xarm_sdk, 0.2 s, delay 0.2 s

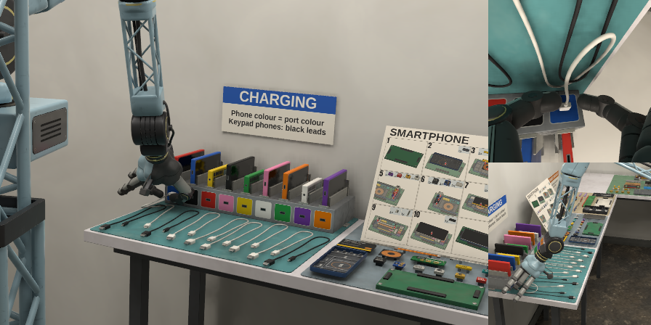R 826 -148 24, 63 -2 -78, 22 96 15, 20, tips 0 -23 158, 30 122 160, 0 20 160, -30 123 159. Camera -939 -542 495, 97 10 -20, 12 -99 5
arm.set_servo_cartesian([826.5, -148.1, 24.4, 168.7, 37.6, 160.1])
arm.set_gripper_position(111)
arm.move_thumb(0.0, -22.8, 157.6)
arm.move_index(30.3, 121.9, 159.5)
arm.move_middle(0.0, 20.4, 160.0)
arm.move_ring(-30.3, 122.5, 158.9)

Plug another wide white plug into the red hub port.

arm.set_servo_cartesian([811.2, -146.7, 39.1, 168.8, 37.5, 160.1])
arm.set_gripper_position(105)
arm.move_thumb(0.0, -22.3, 157.9)
arm.move_index(30.3, 125.1, 156.8)
arm.move_middle(0.0, 19.9, 160.0)
arm.move_ring(-30.3, 125.5, 156.2)
